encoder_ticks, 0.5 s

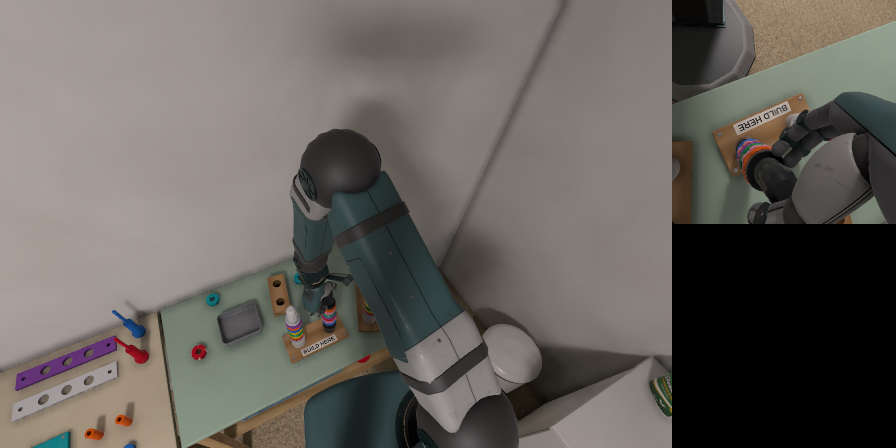R joints -25 50 117 12 -108, 432 136 237, 41 -44 -80, -54 59 -60, 46, tips 15 16 124, 24 77 125, 6 77 126. Torso joints 877. Base. Camera 15 164 1083, 62 -8 -78, -12 -99 0
1759,2618,3384,2188,824,46,15,16,124,24,77,125,6,77,126,877,0,0,2048

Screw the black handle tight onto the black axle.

1787,2598,3455,2141,136,38,15,22,124,24,72,125,6,71,125,877,0,0,2048
